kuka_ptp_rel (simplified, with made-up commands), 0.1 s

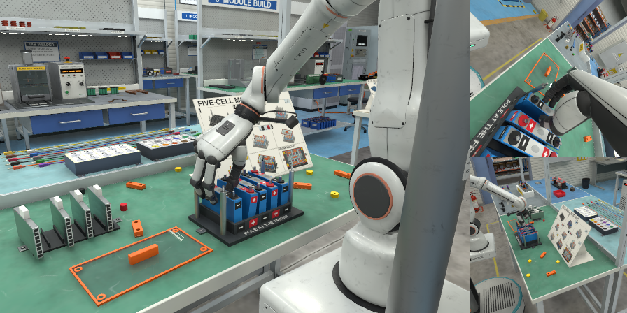R joints 7 0 128 26 68 -149, 464 82 93, 19 -2 -98, -6 100 -3, 31, tips 22 39 176, 34 91 178, 9 91 178, -14 60 82, -31 58 74. Torso joints 496. Base. Camera -211 521 438, 77 -56 -30, -58 -81 1

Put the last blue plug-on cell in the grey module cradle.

GRIP(32.0)
SET_ring({ring_x 0.0, ring_y -0.8, ring_z 2.9})
SET_little({little_x -0.3, little_y 0.0, little_z 1.4})
